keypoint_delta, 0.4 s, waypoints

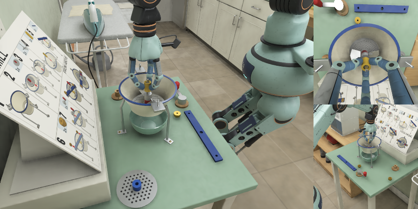R -22 342 529, 4 100 -7, -22 -6 -97, 16, tips 0 -16 146, 15 8 146, -14 8 146. Camera 1263, 1 62 78, 100 -2 0

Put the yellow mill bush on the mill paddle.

R500510500497499485504500515t500511495i488492494m513493493
